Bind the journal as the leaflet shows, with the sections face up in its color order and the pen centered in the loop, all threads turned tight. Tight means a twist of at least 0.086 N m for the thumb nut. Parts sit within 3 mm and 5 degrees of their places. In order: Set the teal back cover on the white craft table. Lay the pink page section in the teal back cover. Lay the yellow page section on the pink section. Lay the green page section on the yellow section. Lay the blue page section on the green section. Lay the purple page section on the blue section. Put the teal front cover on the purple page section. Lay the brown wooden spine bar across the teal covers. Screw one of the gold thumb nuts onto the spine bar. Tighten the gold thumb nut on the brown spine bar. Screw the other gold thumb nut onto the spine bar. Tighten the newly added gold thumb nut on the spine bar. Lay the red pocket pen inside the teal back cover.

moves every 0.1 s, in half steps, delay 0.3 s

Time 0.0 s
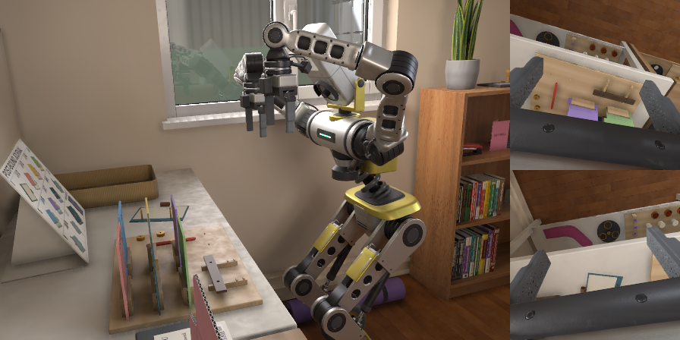C516 R496568593500600500535500406110e490527663 L512550515500600500536500407110e579519505

hold
R500498500 L500498500
R500490500e500490500 L500490500e500490500
R500478500e500476500 L500478500e500476500
R500468500e500466500 L500468500e500466500
R500460500e500462500 L500460500e500462500
R500452500e502458499 L500450500e498458504
R500452500e502458499 L500452500e498458504
R500456500e500460500 L500456500e498460501
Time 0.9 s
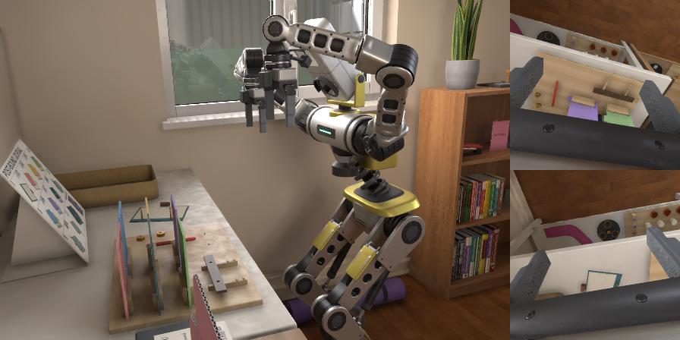C516 R496563593500600500535500406110e490522663 L512546515500600500536500407110e579515506

R500458500e500460500 L500460500e500460500
R500462500e500460500 L500464500e500460500
R500462500e500460500 L500462500e500460500
R500460500e500460500 L500458500e500460500
R500460500e500460500 L500460500e500460500
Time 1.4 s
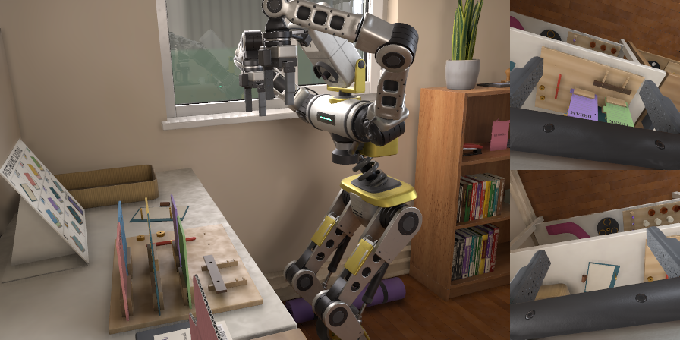C516 R496549593500600500535500406110e491508663 L512532515500600500536500407110e578501506

R500460500e500460500 L500462500e500460500
R500462500e500460500 L500462500e502460499
R500462500e500460500 L500460500e500460500
R500460500e500460500 L500460500e500460500
R500460500e500460500 L500460500e500460500
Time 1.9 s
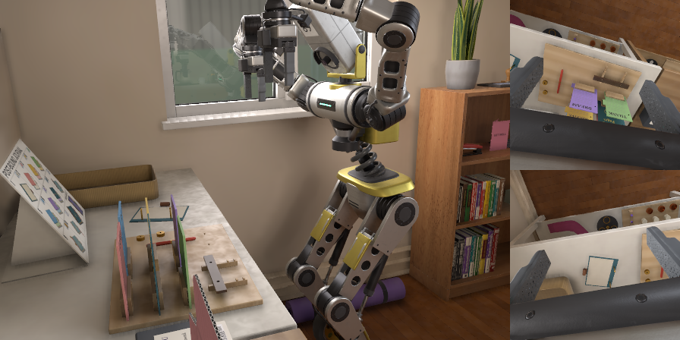C516 R496540593500600500535500406110e491499663 L512522515500600500536500407110e578492506

R500462500e500460500 L500462500e502460499
R500462500e498460501 L500462500e502460499
R500458500e500460500 L500460500e500460500
R500460500e500460500 L500460500e500460500
R500462500e500460500 L500460500e500460500
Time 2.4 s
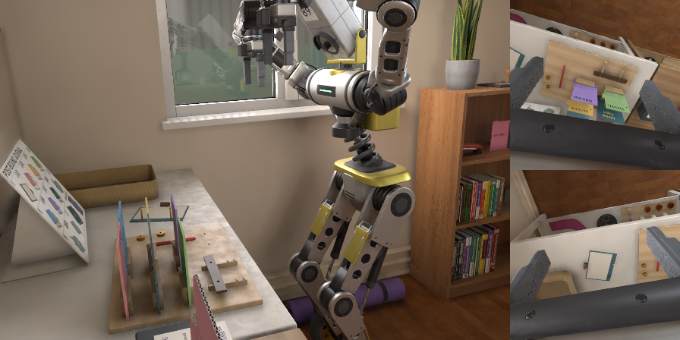C516 R496528593500600500535500406110e490486663 L512510515500600500536500407110e579479506

R500466500e498462501 L500466500e501462497
R500474500e497466502 L500476500e501468494
R500486500e498480501 L500486500e502480496
hold
hold
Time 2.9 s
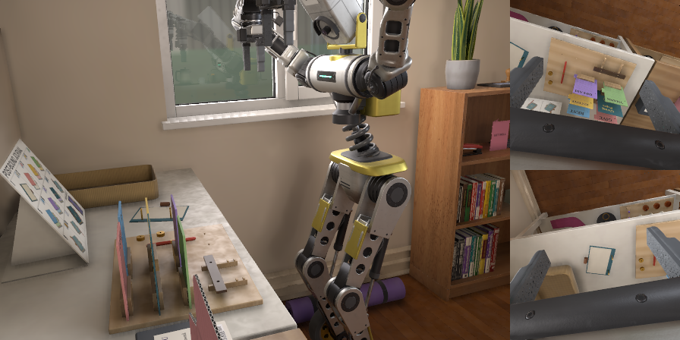C516 R496518593500600500535500406110e490477663 L512500515500600500536500407110e579470506

hold
R500498500
hold
B500500501
B500500507
B500500516
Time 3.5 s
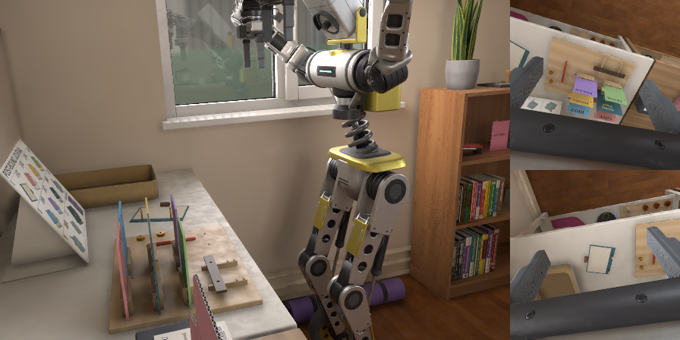C516 R496516593500600500535500406110e490475663 L512498515500600500536500407110e579467505

B500500526
B500500535
L502500499 B500500543
B500500550
R501500497 B500500557
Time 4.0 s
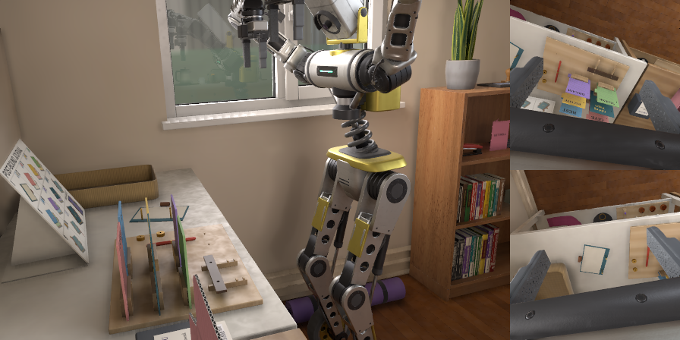C516 R498516587500600500542500409110e486475657 L519498511500600500543500409110e587467506

L502500499 B500500564
B500500569
B500500573
B500500577
B500500579
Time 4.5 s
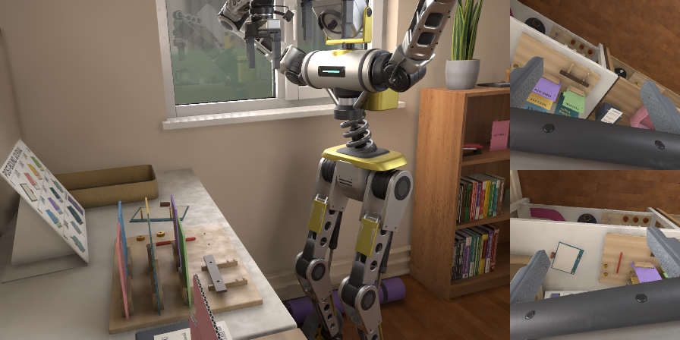C516 R506516568500600500562500421110e479475634 L544498499500600500562500421110e611468510

B500500579
B500500579
B500500578
B500500576
B500500572
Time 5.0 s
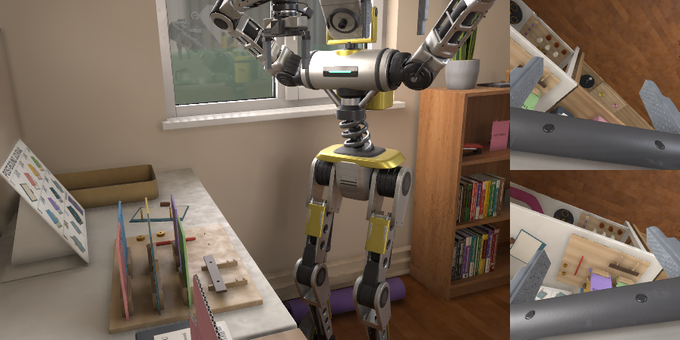C516 R522516548500600500582500443110e477475603 L579498494500600500583500444110e640468524

B500500567
B500500562
B500500555
B500500548
B500500540
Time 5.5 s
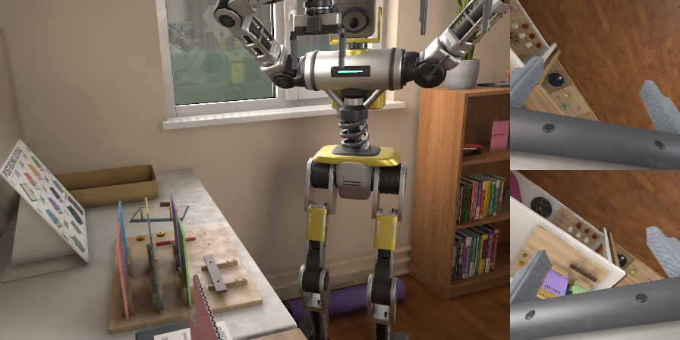C516 R542516536500600500595500468110e483475576 L611498498500600500595500468110e662468544

R498500501 B500500532
B500500522
L497498499 B500500513
B501500505
L497500499 B506500500
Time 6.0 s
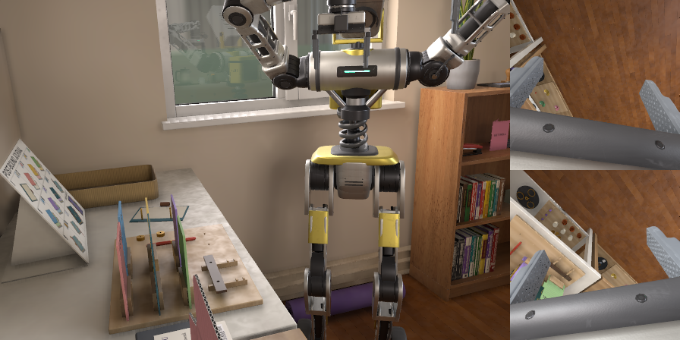C516 R553516531500600500598500481110e489475563 L627498504500600500598500482110e670468556

B514500499
R498500497 L499502496 B524500500
B533500500
B541500500
B548500500
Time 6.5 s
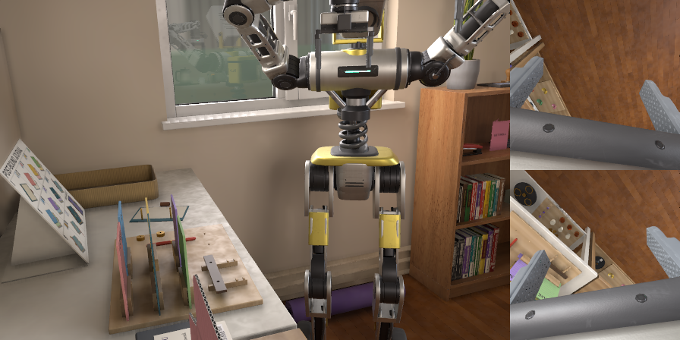C516 R552516526500600500598500482110e488475556 L626498499500600500598500482110e670467551

B554500500
B559500500
B563500500
B566500500
B567500500
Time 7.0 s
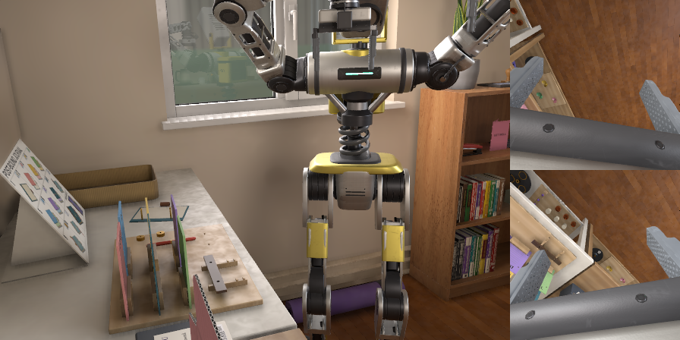C516 R547516498500600500598500482110e483475530 L622498472500600500598500482110e665467524

B568500500
B567500499
B565500499
B562500500
B558500500
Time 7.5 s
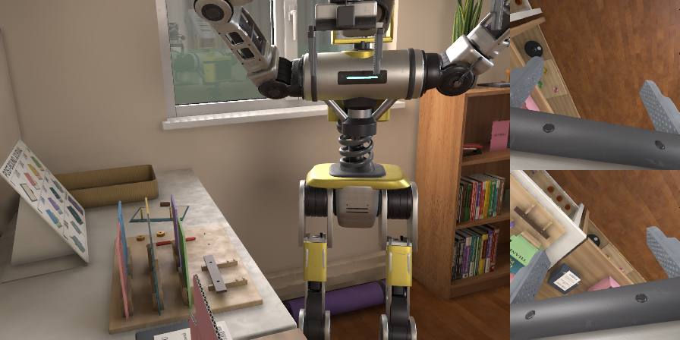C516 R541516465500600500598500482110e478475500 L616498438500600500598500482110e659467495

B553500500
B546500500
B539500500
B531500500
B522500500
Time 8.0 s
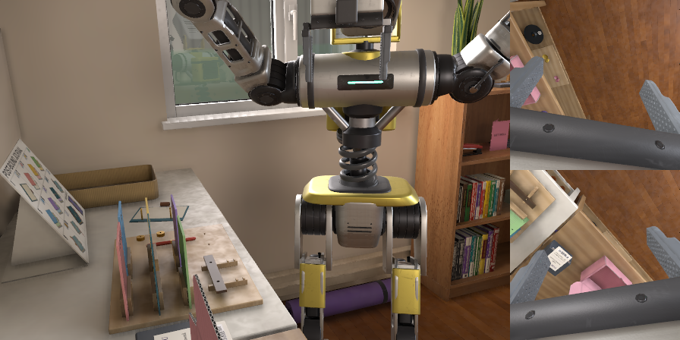C516 R535516431500600500598500482110e471475462 L609498404500600500598500482110e652467457

B513500500
B505500499
B501500495
B500500487
B500500478
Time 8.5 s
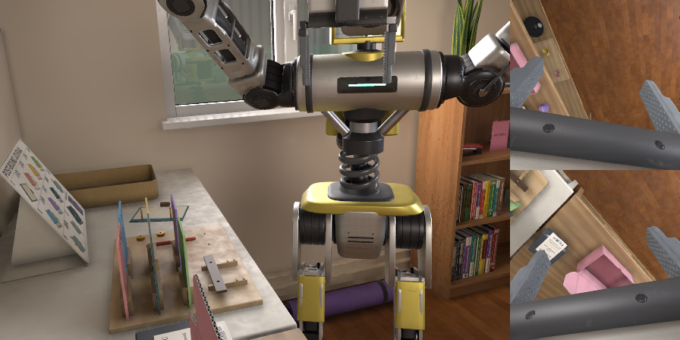C516 R533516420500600500598500482110e469475452 L607498393500600500598500482110e650467446

B500500469
L497500499 B500500461
R498500501 B500500454
B500500447
B501500440
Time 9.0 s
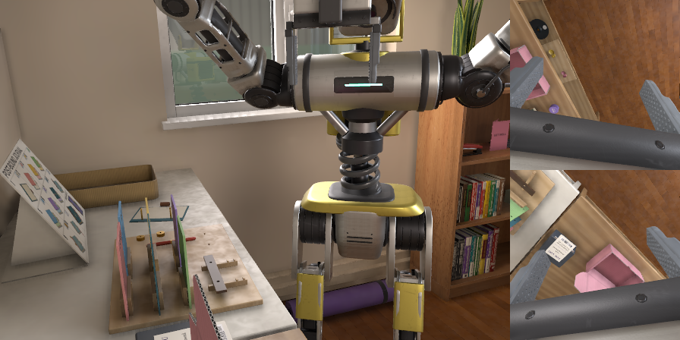C516 R527516423500600500597500474110e466475458 L599498390500600500597500474110e647467441

B501500434
B500500430
B500500426
B500500423
B500500421
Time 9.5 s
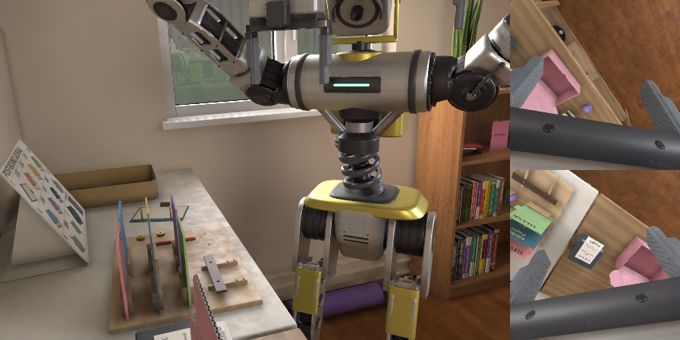C516 R510516432500600500588500453110e459475479 L572498384500600500588500453110e631467423

B500500420
L498500501 B500500420
B500500420
B500500422
B500500425
